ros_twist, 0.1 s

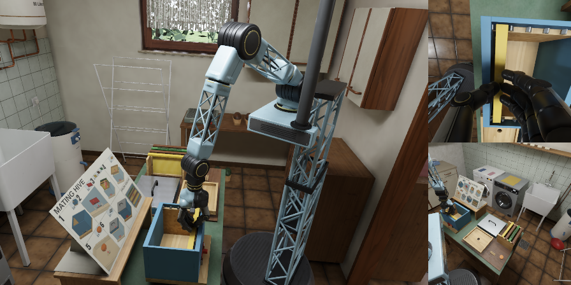R 183 617 216, -1 1 -100, 86 51 0, 0, tips 0 -11 175, 30 12 177, 0 12 178, -30 11 178. Camera -323 1296 1012, 48 -76 -45, -83 -56 6

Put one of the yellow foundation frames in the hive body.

twist: {linear: {x: 0.000, y: 0.000, z: 0.000}, angular: {x: 0.00, y: 0.00, z: 0.00}}
gripper: {position: 0.003}
thumb: {thumb_x: 0.000, thumb_y: -0.045, thumb_z: 0.020}
index: {index_x: 0.000, index_y: 0.020, index_z: 0.010}
middle: {middle_x: 0.000, middle_y: 0.025, middle_z: 0.010}
ring: {ring_x: 0.000, ring_y: 0.025, ring_z: 0.009}
